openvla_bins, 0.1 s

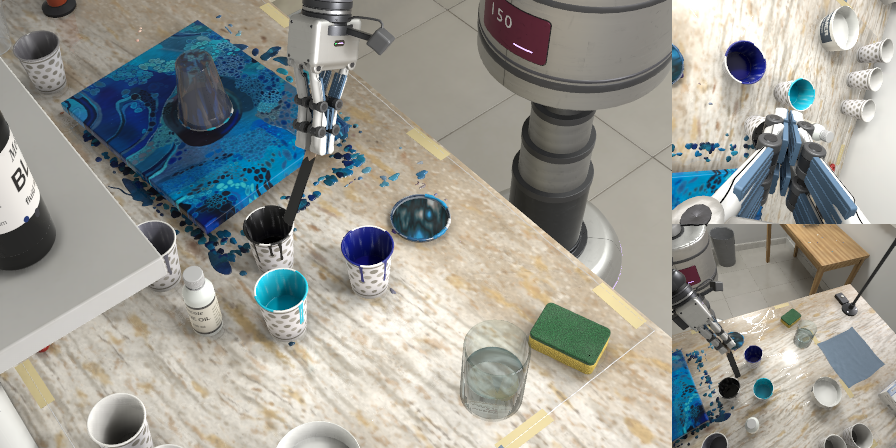R -27 -115 1237, -10 93 35, -69 19 -70, 1. Camera 1133, -6 -63 -77

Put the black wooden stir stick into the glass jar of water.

143 135 117 130 121 116 0
